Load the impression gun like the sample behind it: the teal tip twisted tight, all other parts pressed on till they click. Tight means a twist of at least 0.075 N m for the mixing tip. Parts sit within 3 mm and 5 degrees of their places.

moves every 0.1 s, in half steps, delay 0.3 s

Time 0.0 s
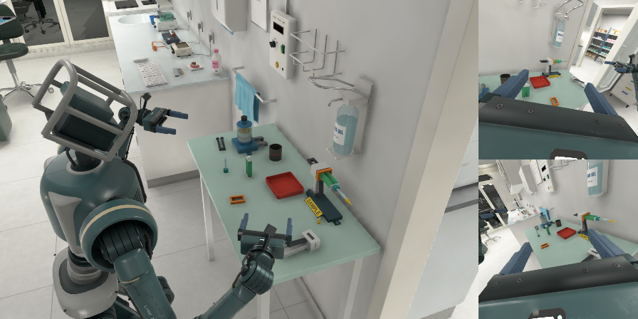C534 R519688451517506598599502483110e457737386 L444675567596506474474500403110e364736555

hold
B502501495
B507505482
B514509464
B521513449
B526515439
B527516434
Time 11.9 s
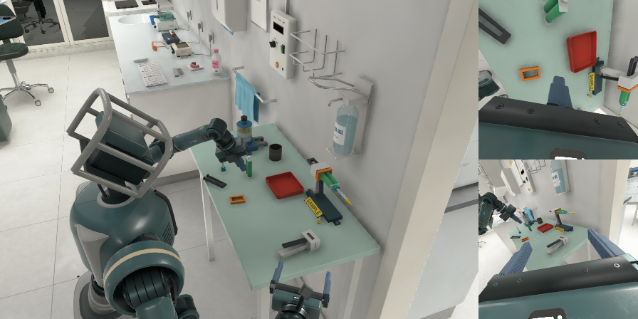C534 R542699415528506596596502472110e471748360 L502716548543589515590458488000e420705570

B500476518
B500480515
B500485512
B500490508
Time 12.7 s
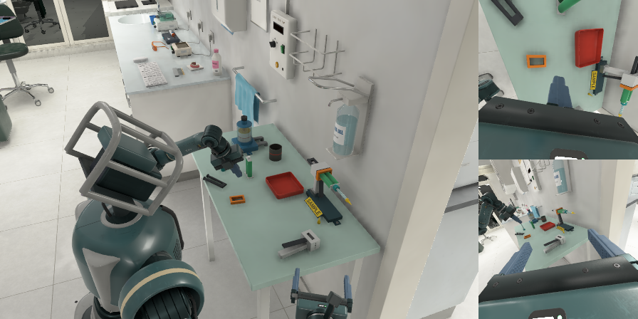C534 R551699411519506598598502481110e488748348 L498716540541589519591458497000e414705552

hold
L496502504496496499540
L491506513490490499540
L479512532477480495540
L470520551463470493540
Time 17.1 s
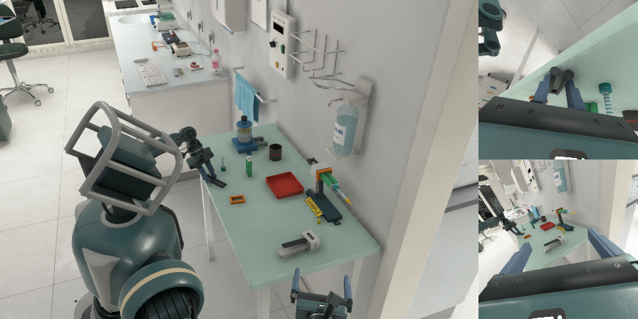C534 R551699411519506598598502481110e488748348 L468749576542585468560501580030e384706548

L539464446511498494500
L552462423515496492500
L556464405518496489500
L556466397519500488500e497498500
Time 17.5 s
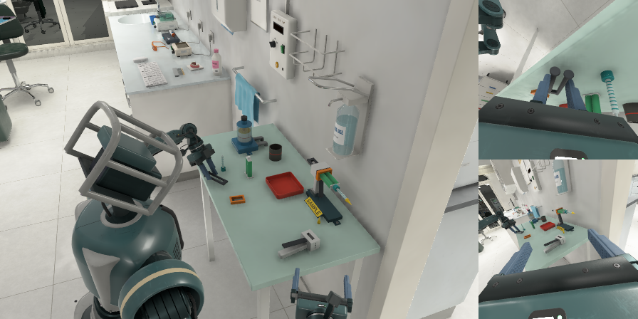C534 R551699411519506598598502481110e488748348 L470743573543585470560498580030e384704549

L554468393526510486500e513516501
L556468391536520484500e531532501
L554470390542528484500
L553470391546534485500
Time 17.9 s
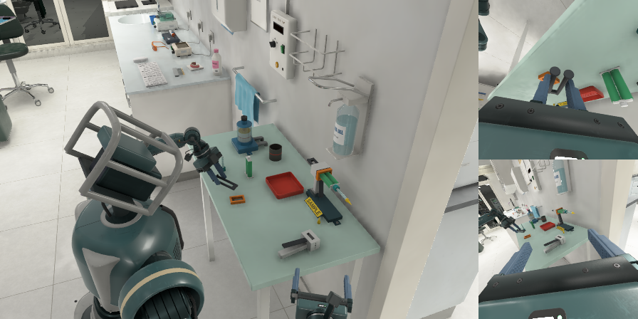C534 R551699411519506598598502481110e488748348 L481735554549585482557484580030e381701549

L555472396552538488500
L558474398555542488500
L561474404556544492500
L564474409559544494500
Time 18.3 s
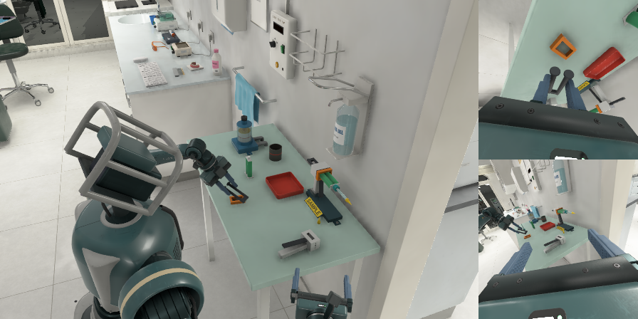C534 R551699411519506598598502481110e488748348 L492729531557582497567455559030e392709549

L570476415564544498500
L576478420565546500500
L582478428565546503500e622458470
L589480435565544505500e615428472
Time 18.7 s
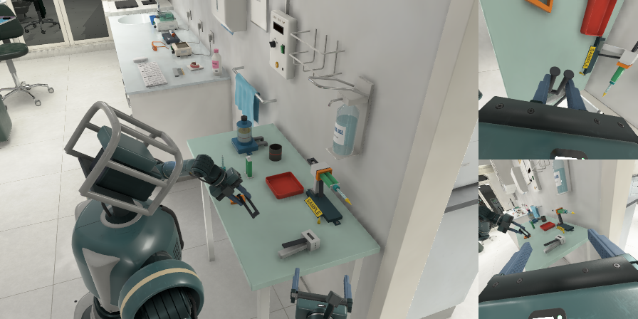C534 R551699411519506598598502481110e488748348 L505723510565575512575434511030e418717546

L596484442566542508500e605408471
L602488450564542510500e593418457
L610494462563540511500
L612502469559536513500
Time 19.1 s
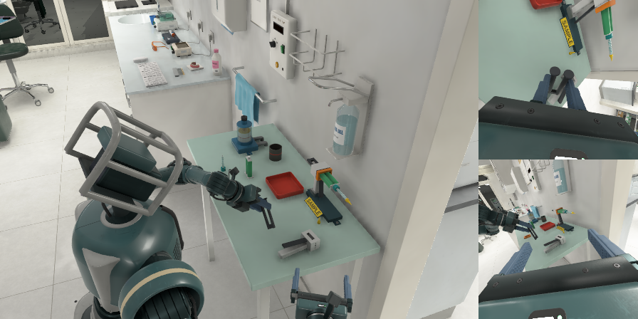C534 R551699411519506598598502481110e488748348 L522718494570567525570444455030e446708539

L598510481546528512500
L579518491534522510500
L551522498520514508500
L527522500507506504500
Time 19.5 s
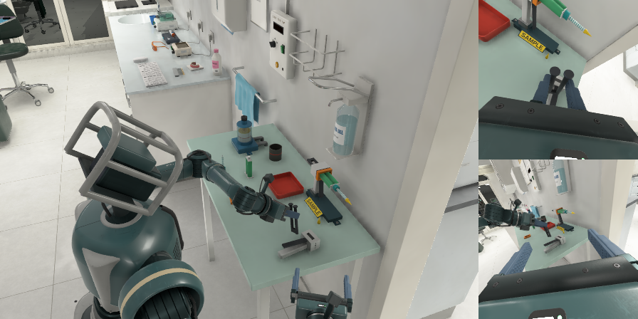C534 R551699411519506598598502481110e488748348 L545716485573558535554481418030e464694528

L509516502500502503500
hold
hold
hold
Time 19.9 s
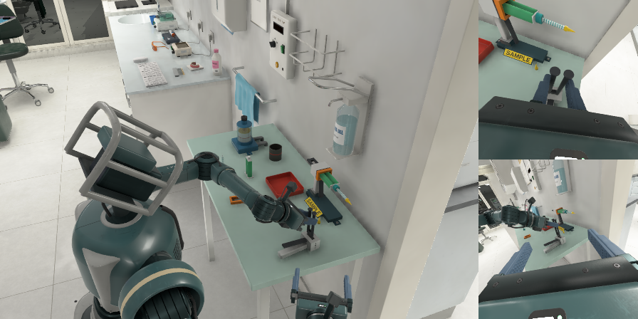C534 R551699411519506598598502481110e488748348 L557720483574555538545499411030e469692522

hold
L500508503500498500500
L503514506501498499500
L502518504e501500499
L501518501e500490503
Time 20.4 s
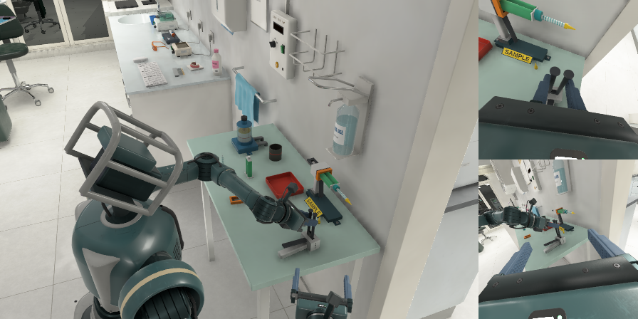C534 R551699411519506598598502481110e488748348 L557721483574556537545499411030e469692522

L500510500e500490503
Le500498500
hold
hold
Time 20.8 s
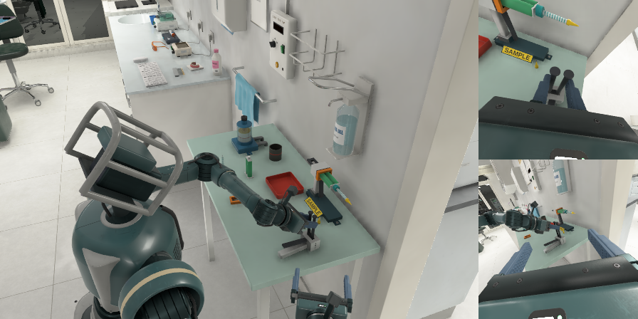C534 R551699411519506598598502481110e488748348 L558724484574555538546500411030e469692522

hold
hold
L500510500
L500522500
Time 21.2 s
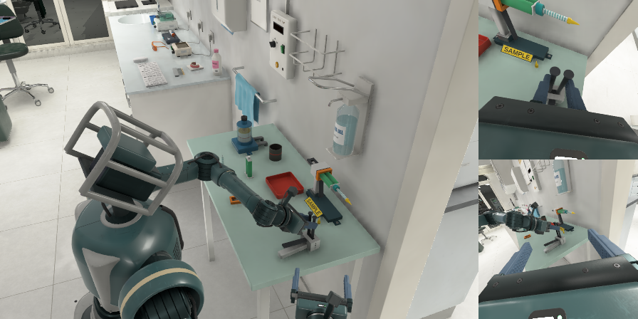C534 R551699411519506598598502481110e488748348 L558725484574555538546500411030e469692522

L500532500e501500499
L499534499e504494496
L500526500e503496497
L500518500500500500524
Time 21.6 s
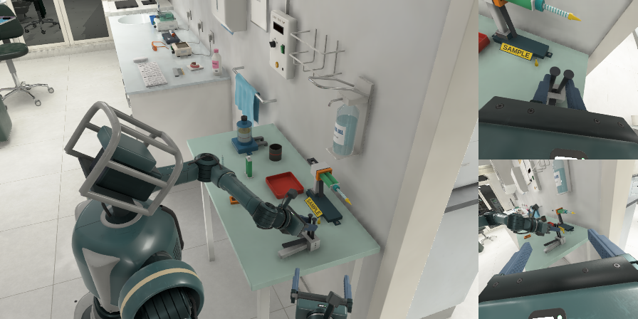C534 R551699411519506598598502481110e488748348 L558728484574555538546500411030e469693522

hold
L500504500
hold
hold
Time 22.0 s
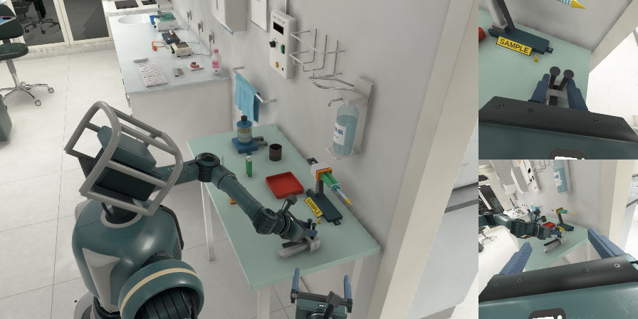C534 R551699411519506598598502481110e488748348 L558733484574555538546500411039e470693521

hold
hold
hold
L493494496
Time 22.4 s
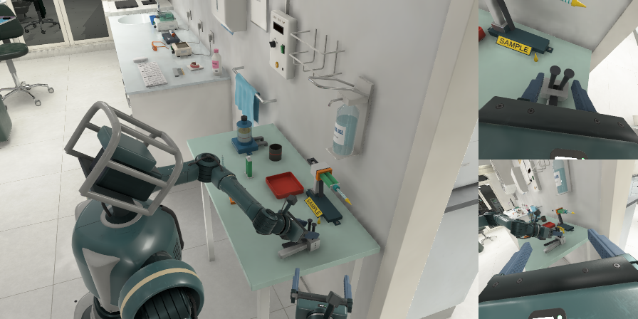C534 R551699411519506598598502481110e488748348 L558733484574555538546500411054e470693521

L483490492499500501500
L472490486495500509500
L464494480490500520500
L459508476483500533500
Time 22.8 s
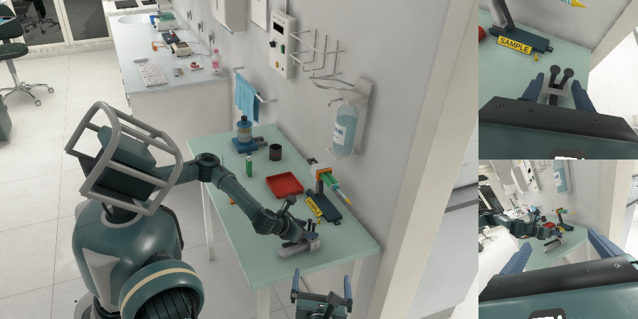C534 R551699411519506598598502481110e488748348 L556732483574555538546500411054e470693521

L456524477477500546500
L462542479475500551500
L469552483477500546500
L484556491483500533500
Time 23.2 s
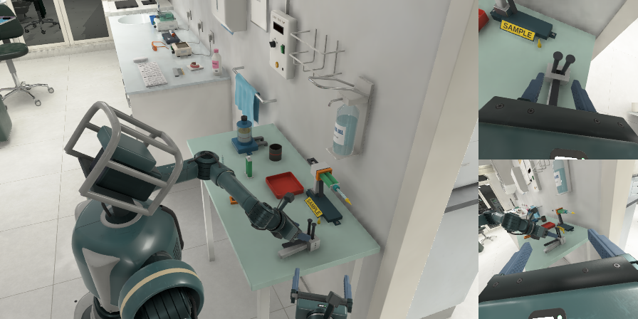C534 R551699411519506598598502481110e488748348 L549733479562571532546500411054e469691522

L497552500488500519500
L507544504495500509500
L509532505
L506516503
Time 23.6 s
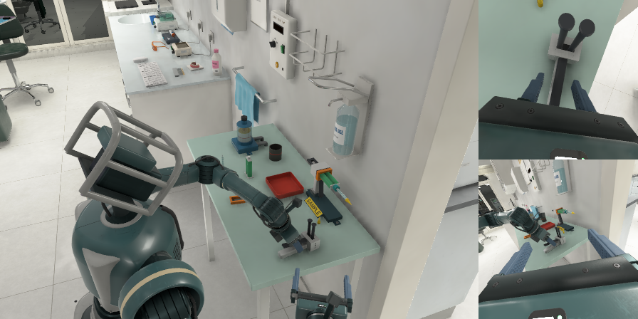C534 R551699411519506598598502481110e488748348 L543743477538590521546501411054e470694520

hold
L501500501
hold
hold
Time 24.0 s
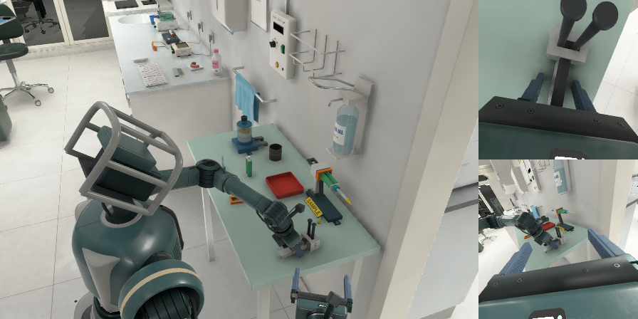C534 R551699411519506598598502481110e488748348 L545749477536591519546501411054e470697519

hold
L500500500500500500460
L500500500500500500460
L500500500500500500460
L500500500500500500460
L500500500500500500464
hold
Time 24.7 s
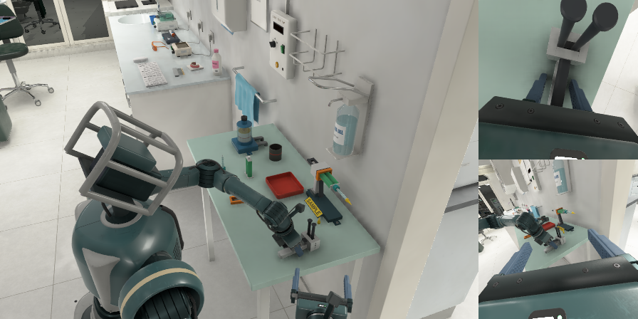C534 R551699411519506598598502481110e488748348 L545749478536591519546501411040e470697519

hold
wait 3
R498504509497498497478 L500484500
R495510517493494496500 L500464500
R490518532484488494500 L500438500
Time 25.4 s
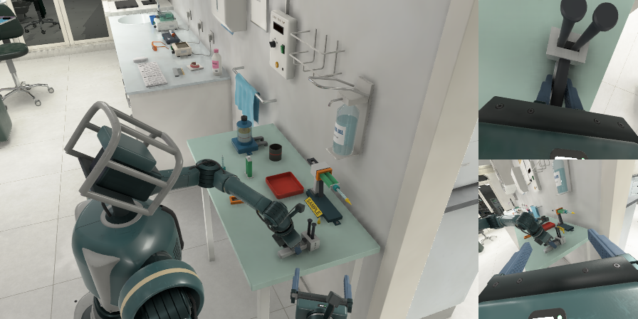C534 R551699411519506598598502481110e488748348 L545749478536591519546501411023e470697519

R486524545477482493500 L499426499
R484530556473474491500 L497438497500504500500
R483534563471468490500 L491458498499512499500
R482532565474464490500e559472519 L480466495494526497500
